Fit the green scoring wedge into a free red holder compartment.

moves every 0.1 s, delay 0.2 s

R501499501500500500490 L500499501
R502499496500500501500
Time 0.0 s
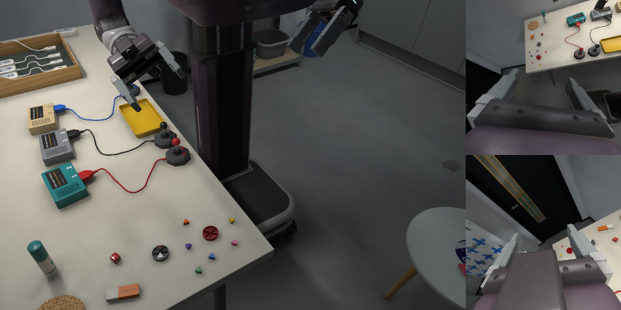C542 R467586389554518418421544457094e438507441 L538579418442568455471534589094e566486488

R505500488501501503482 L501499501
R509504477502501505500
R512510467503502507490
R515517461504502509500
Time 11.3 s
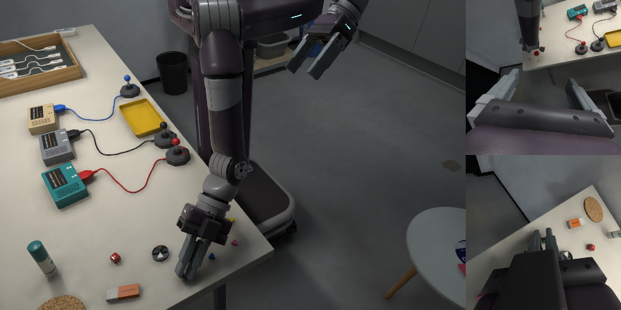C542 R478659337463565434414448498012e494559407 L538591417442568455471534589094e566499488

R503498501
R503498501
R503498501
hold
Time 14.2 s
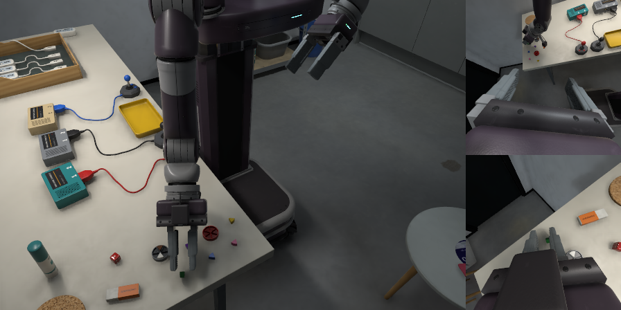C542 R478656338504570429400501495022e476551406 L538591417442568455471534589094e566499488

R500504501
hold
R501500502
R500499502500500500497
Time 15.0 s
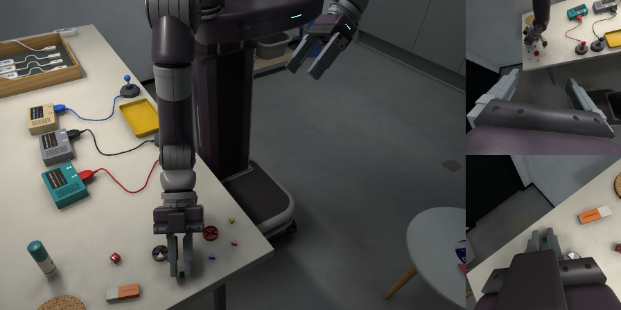C542 R477659337504572431400501495014e476553406 L538591417442568455471534589094e566499488

hold
R500499501500500500497
R500498501
hold
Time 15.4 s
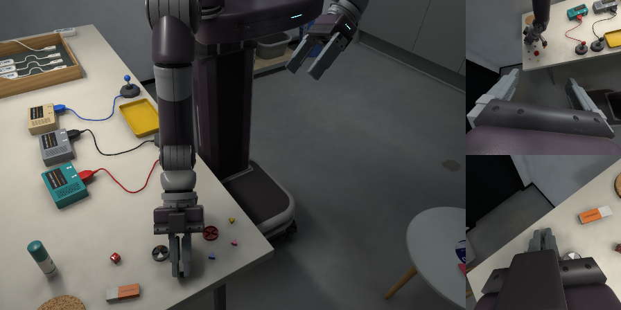C542 R477659337504572431400501495008e476553406 L538591417442568455471534589094e566499488

hold
R500499502499500501497
R500499502499500501507
R501498501500500500500
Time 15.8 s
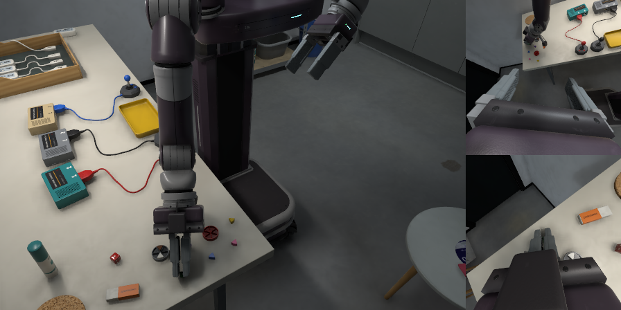C542 R477659337504572431400501495009e476553406 L538591417442568455471534589094e566499488

hold
hold
R500499501
hold
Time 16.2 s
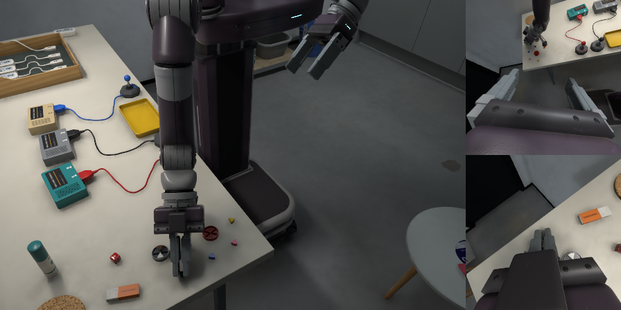C542 R477659337504572431400501495009e476553406 L538591417442568455471534589094e566499488

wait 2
R501498501499500506500
R502498501499500513500
R503498501499500518500
R503497501499500519500
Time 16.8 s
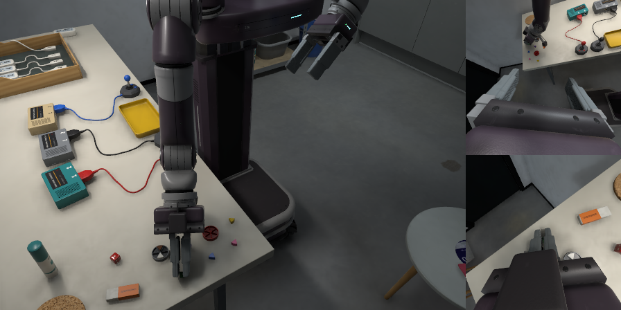C542 R477659337502572431400498494009e477553406 L538591417442568455471534589094e566499488

R503498501499501520500
R503499502499501521500
R503500502499501520500
R503499502499501518500
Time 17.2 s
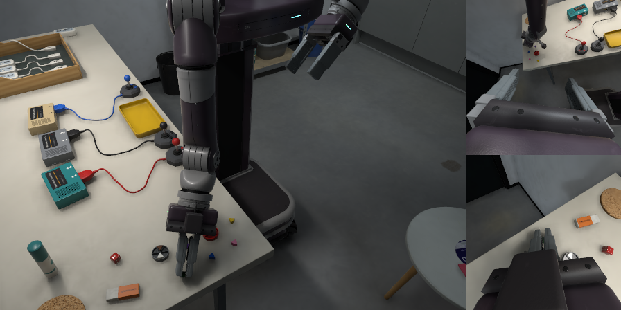C542 R479659337481569430405468494009e488556407 L538591417442568455471534589094e566499488

R504498502499500512500
R505499502499500505510
R505499501499500501503
R505498501
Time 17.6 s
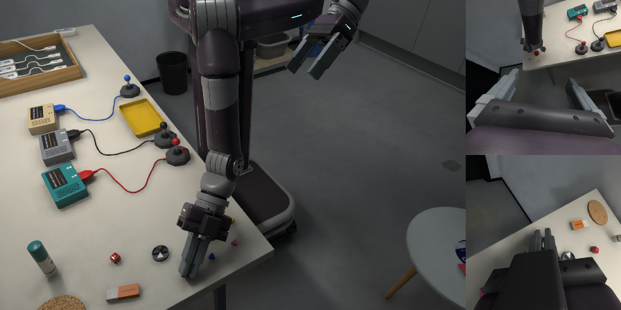C542 R480659337468562429414449494009e494559407 L538591417442568455471534589094e566498488

R506499501
R507498501
R507498502
R506497502500500500500
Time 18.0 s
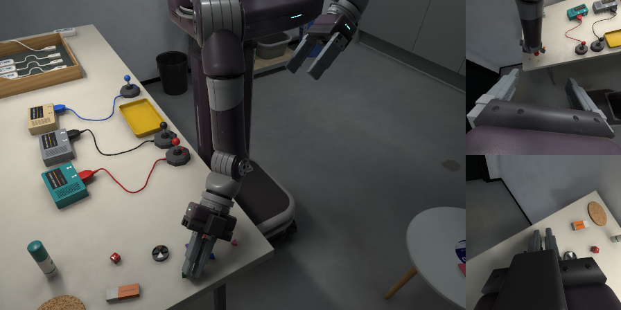C542 R482659338467562429414449495012e496559408 L538591417442568455471534589094e566499488

R505497501
R503495501500500499500
R501493502499500496500
R499491502498499491506
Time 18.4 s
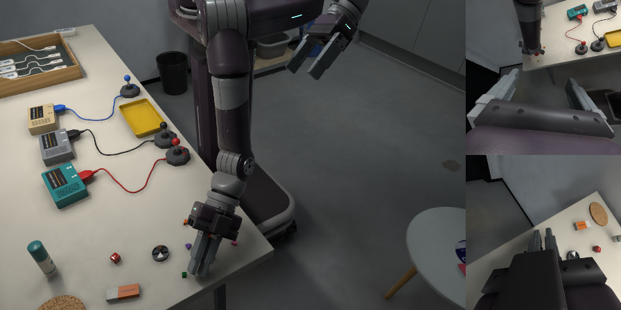C542 R485659338467562429414449495012e497559408 L538591417442568455471534589094e566499488

R498491502497499486500
R496492503498499483512
R495493503498499482500
R494495503498499482500
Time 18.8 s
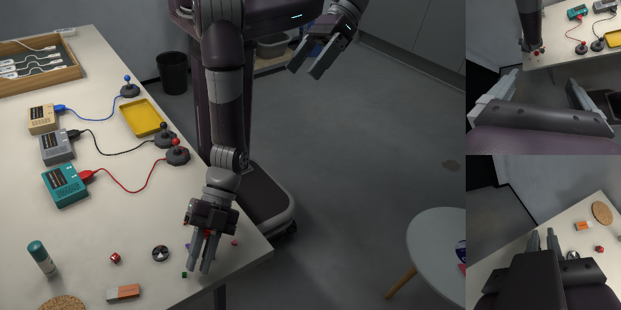C542 R485656338475564427409460495018e494554407 L538591417442568455471534589094e566499488

R495498503499499482500
R496499502500499483500
R497498502500499486500
R498498502500499489500
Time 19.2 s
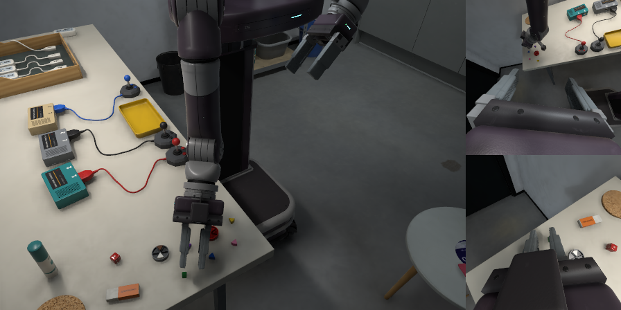C542 R482654339495566425401487495025e482550407 L538591417442568455471534589094e566499488

hold
hold
R500499501
hold
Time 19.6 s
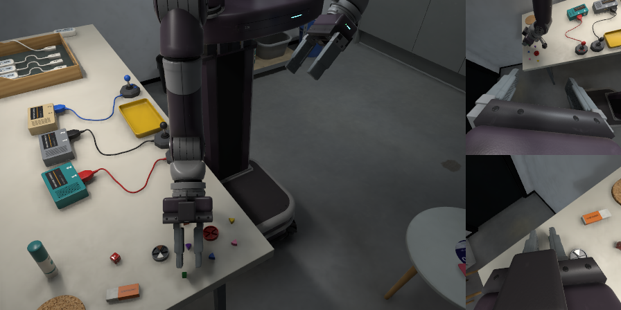C542 R481654339504567426400500495025e479550407 L538591417442568455471534589094e566499488

R499499501501500500500
R496501499504499500500
R492504496506498500497
R492507497506497500500
R495508499505498500500
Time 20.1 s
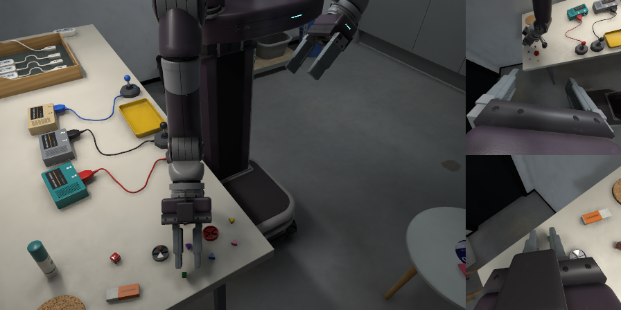C542 R480655338504570428400500494024e477550407 L538591417442568455471534589094e566499488

R499506501
R501503501501500500500
R501502502
R500500501500500500497
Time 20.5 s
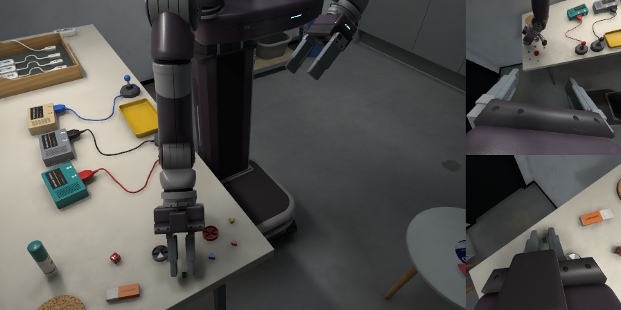C542 R478658337506574433400500491022e476552407 L538591417442568455471534589094e566499488

R500499501500500500497
hold
hold
R501498501499500500497
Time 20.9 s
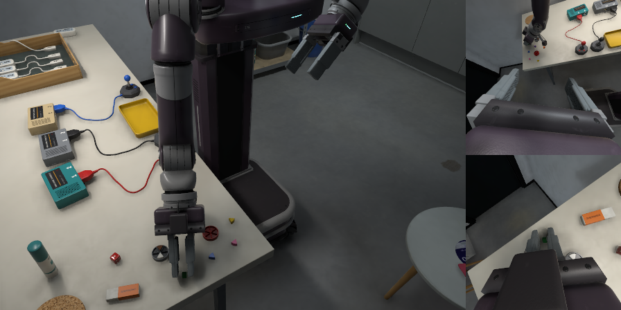C542 R478659337506574433400501491019e476553406 L538591417442568455471534589094e566499488

hold
R500499502500500500497
hold
R500499501500500500497
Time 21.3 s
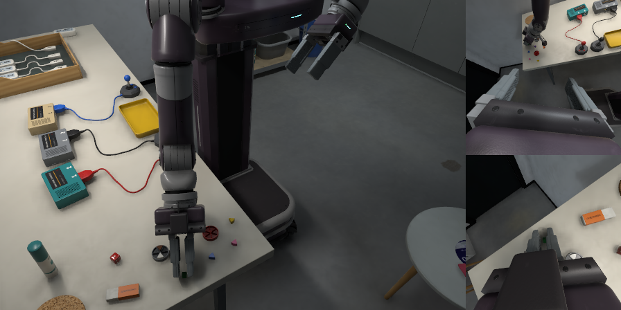C542 R478659337506574433400501491013e476553407 L538591417442568455471534589094e566499488

hold
R501498501500500500497
hold
hold
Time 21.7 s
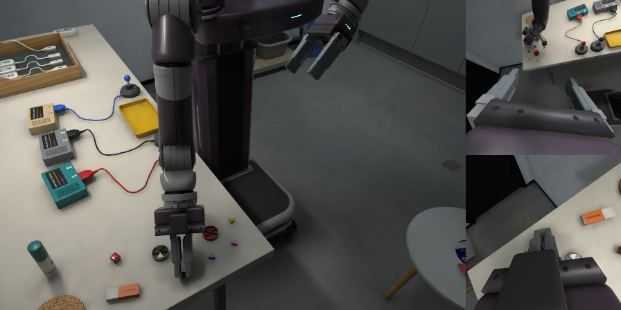C542 R478659337506574433400501491008e476553407 L538591417442568455471534589094e566499488

hold
R499497501499500506500
R499496501498500512500
R498497501498500517500
R496497501499500519500
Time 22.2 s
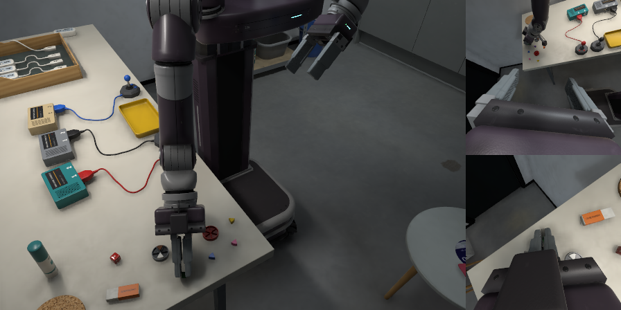C542 R478659337502573432401495491009e478552407 L538591417442568455471534589094e566499488

R494498501499501520500
R493499501498501520500
R494500501498501519500
R495500501498500517500
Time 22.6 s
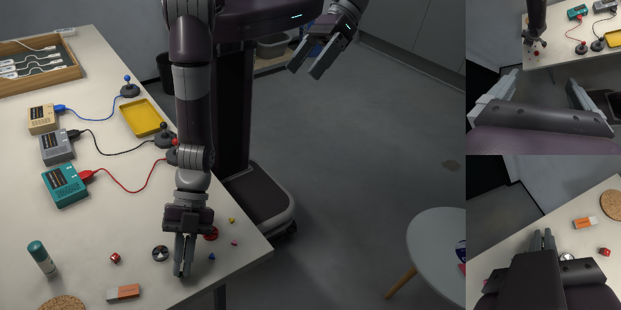C542 R476658337483570431405469491009e485554407 L538591417442568455471534589094e566499488

R497501501499500513500
R498500501500501509500
hold
R500499502
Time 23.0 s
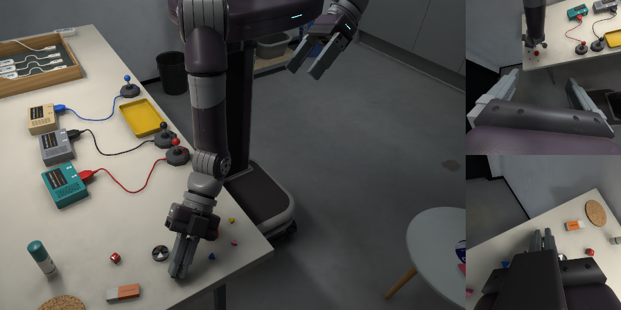C542 R474659337469564430414449492009e489559407 L538591417442568455471534589094e566498488

hold
R500499502499500500500
hold
hold
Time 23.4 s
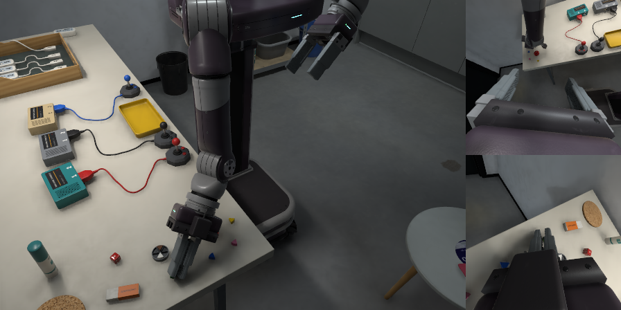C542 R474659337467563430415448492009e490559407 L538591417442568455471534589094e566499488

hold
R500499501500500499500
R500499501500500498500
hold
hold
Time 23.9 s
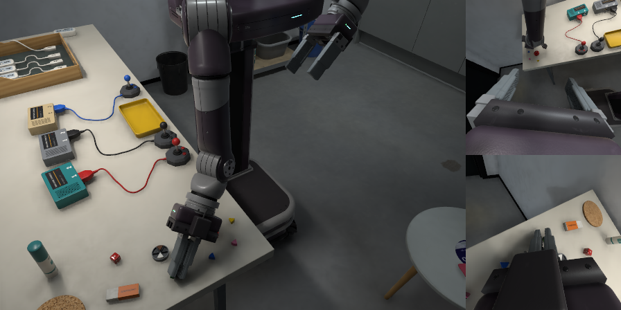C542 R474660337468563429415448492009e489559407 L538591417442568455471534589094e566499488

R507499502
R514499502
R521498503
R525498503500500500504
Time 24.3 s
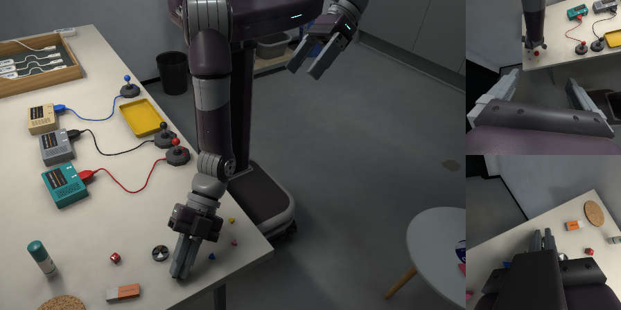C542 R477660337468564429414449492009e491559407 L538591417442568455471534589094e566499488

R526498503
R526499503
R522498503
R518497502
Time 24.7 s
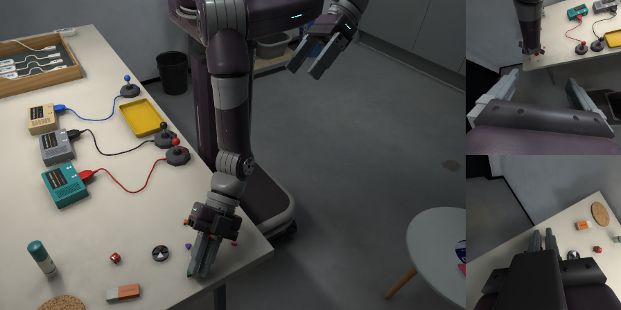C542 R486659338468564430414449493012e497559408 L538591417442568455471534589094e566499488

R511494501
R505491502500500499505
R499488502498499493500
R493488502497499486508
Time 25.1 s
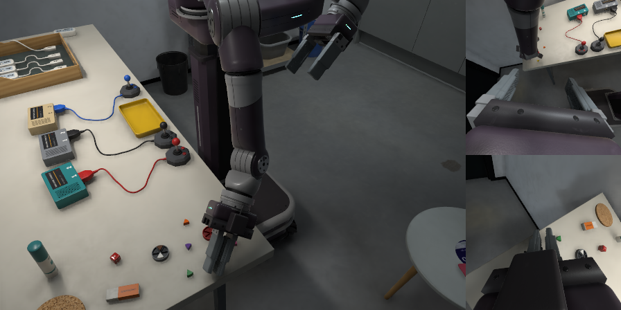C542 R493658339469564430414449493017e502558409 L538591417442568455471534589094e566499488

R487490501497499482500
R483494501498499481500
R482497501498498480500
R482499501499498480500
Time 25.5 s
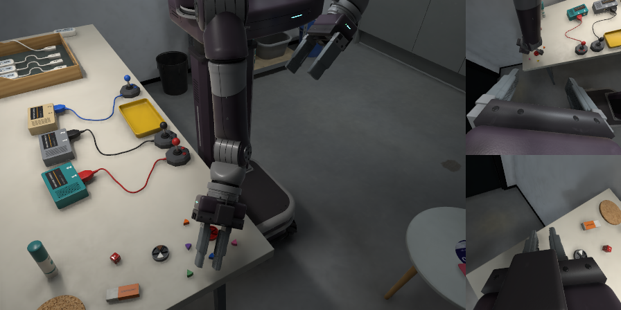C542 R489654339482566427406467493025e496552408 L538591418442568455471534589094e566498488

R485500502500499480500
R489500502500499482500
R494500502500499489500
hold
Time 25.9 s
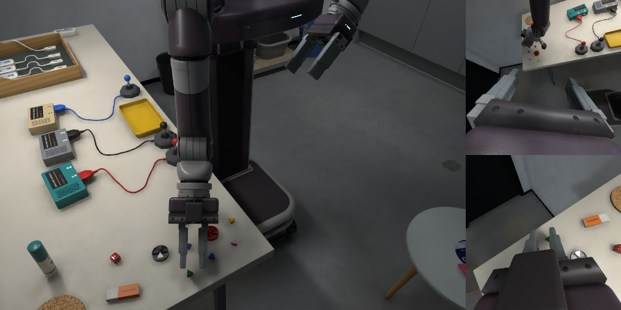C542 R482654339504567426400497492025e479550408 L538591417442568455471534589094e566499488

hold
R500498501
hold
R500501500
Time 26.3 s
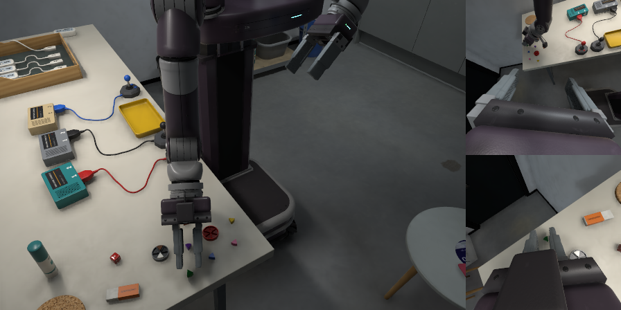C542 R481654339506567426400500492025e478550408 L538591417442568455471534589094e566499488

R500504498499501500497
R501506498499502500500
R501507499499502500497
R501507501
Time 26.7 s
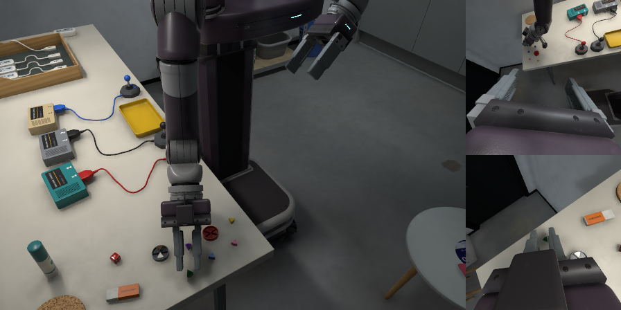C542 R481656338506567426400500492022e478552407 L538591417442568455471534589094e566499488

R500505500500501500500
R500503501
R500501501
hold
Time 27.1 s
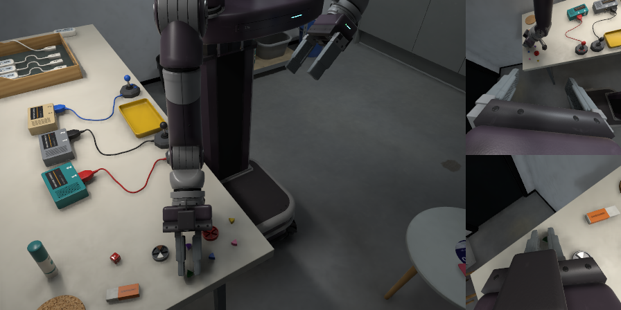C542 R481659338504567426400501494020e478555407 L538591417442568455471534589094e566499488

hold
R501498501500500500497
hold
R500499502499500500497
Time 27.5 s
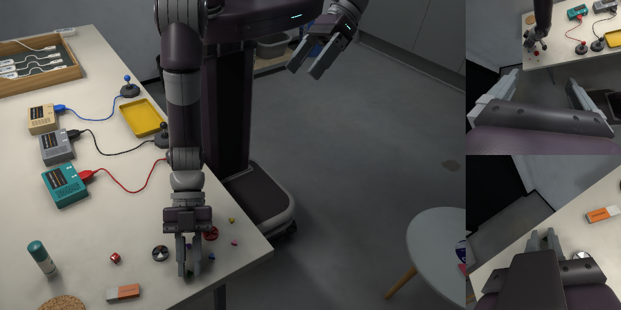C542 R481660337504567426400501494017e479556407 L538591417442568455471534589094e566499488

R500499502
R500499501500500500497
hold
R500498501500500500497
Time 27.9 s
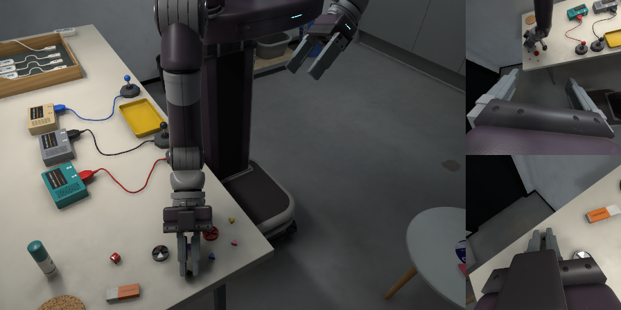C542 R481660338504567426400501494012e479556407 L538591417442568455471534589094e566499488

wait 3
R501493502500499500500
R502487504500498500500
R505481510500497500500
R508479517500496500500
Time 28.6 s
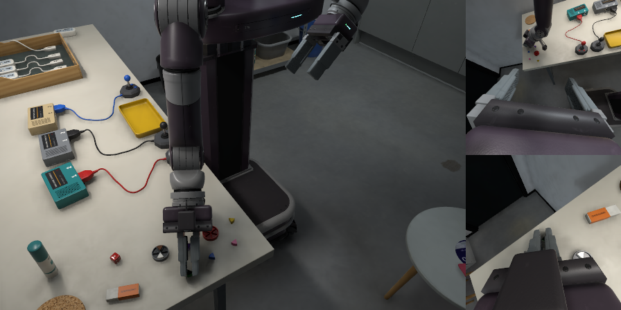C542 R481658338505567426400501494012e478553407 L538591417442568455471534589094e566499488

R513482525500495500500
R516487531500494500500
R517495534500493500500
R517501534500493500500
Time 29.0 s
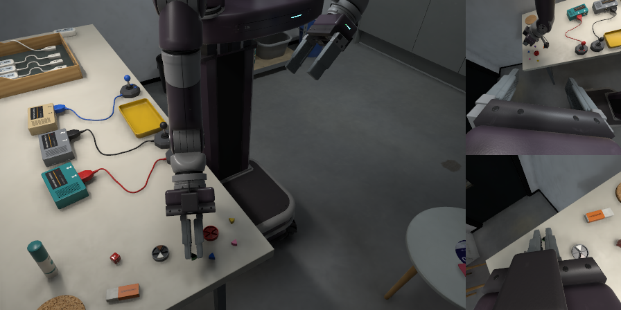C542 R484651344509567426401500489012e479546408 L538591417442568455471534589094e566499488

R515508529500495499500
R511511522500496499500
R506511513500497500500
R503510508500498500500
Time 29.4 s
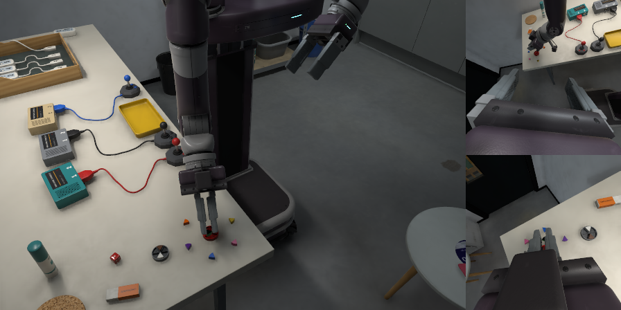C542 R491652358516567427402501479012e482544410 L538591417442568455471534589094e566499488

R502506504500498500500
R501503502
hold
hold
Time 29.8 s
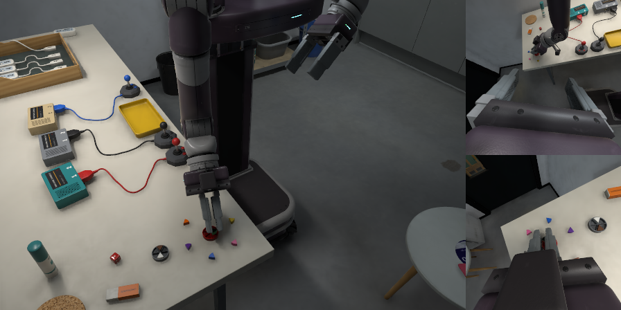C542 R493656361518567428403501476012e482548410 L538591417442568455471534589094e566499488

hold
R500499501
R499501500500501500500
R499502500
R500502501
R501502501
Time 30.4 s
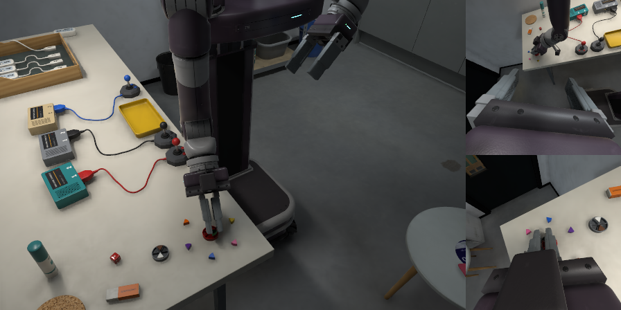C542 R492657360518567428403501477012e481548410 L538591417442568455471534589094e566499488

R501502501
R500501501
hold
hold
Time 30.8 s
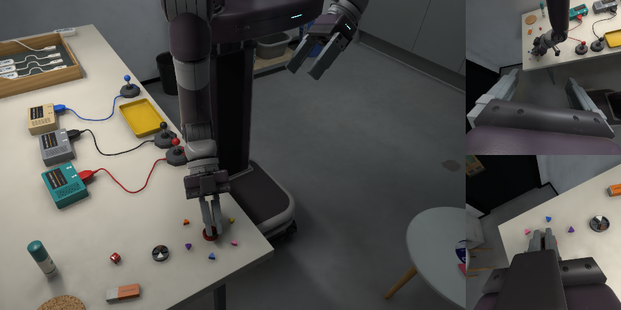C542 R493658360518567428403501477012e482550410 L538591417442568455471534589094e566499488

hold
hold
R500499501499500500507
hold
hold
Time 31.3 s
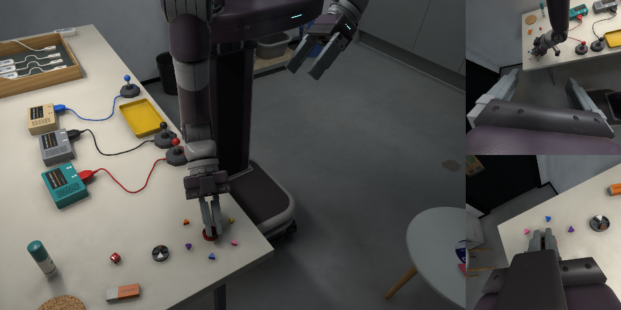C542 R492658360518567428403501477012e481550410 L538591417442568455471534589094e566499488

hold
R501496502
R501492502
R500485502500500500512
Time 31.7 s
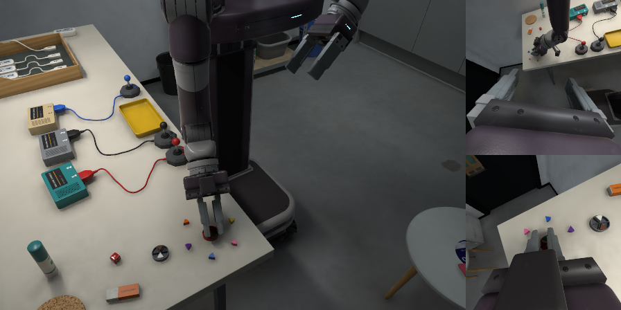C542 R492658360518566427403501477019e482550410 L538591417442568455471534589094e566499488

R499476504
R499470507500500500522
R498467511
R498468514500500500508
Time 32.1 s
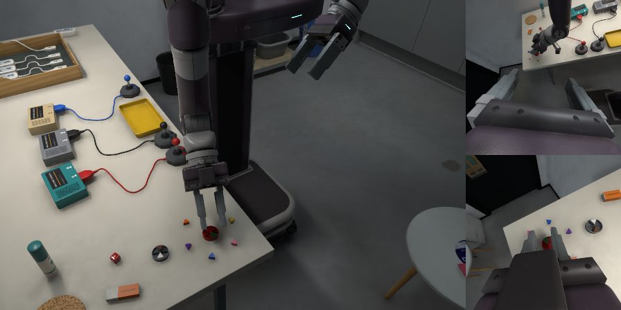C542 R492649362518567427403501477042e481541411 L538591417442568455471534589094e566499488

R497474515
R497481514
R498488511
R499494507
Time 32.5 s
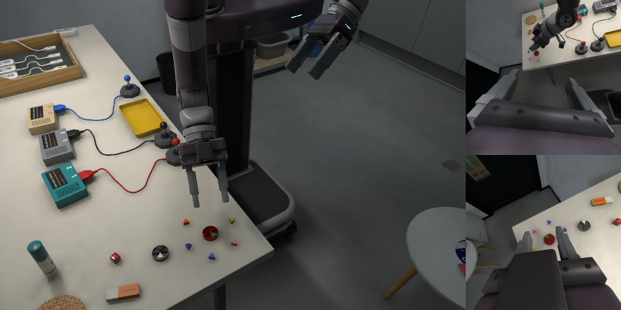C542 R491638367518567427403501477050e480530414 L538591418442568455471534589094e566499488

R500497504
hold
hold
hold
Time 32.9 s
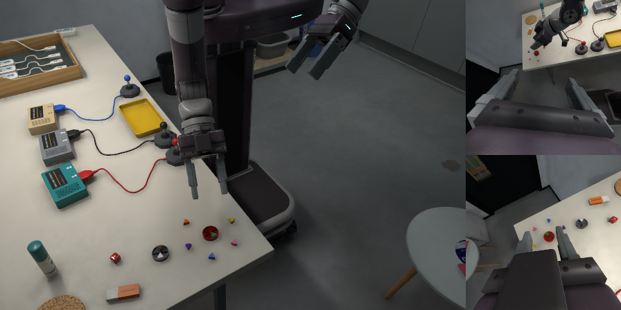C542 R490637369518567428403501477050e480529415 L538591417442568455471534589094e566499488

R500499501
hold
hold
hold
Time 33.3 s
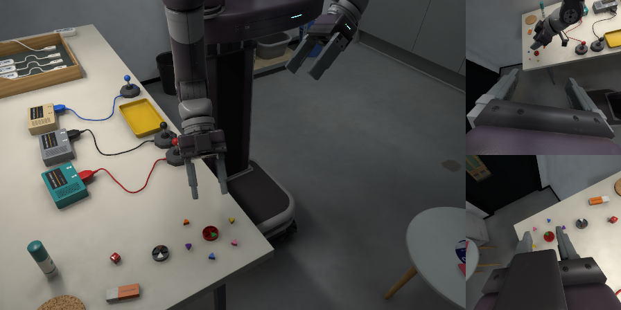C542 R490637369518567428403501477050e480529415 L538591417442568455471534589094e566499488

hold
hold
hold
hold
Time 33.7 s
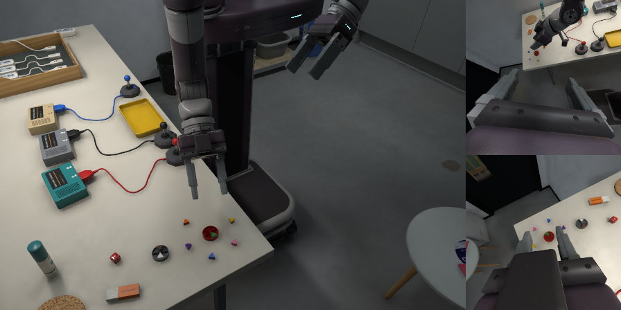C542 R490637369518567428403501477050e480529415 L538591417442568455471534589094e566499488

done
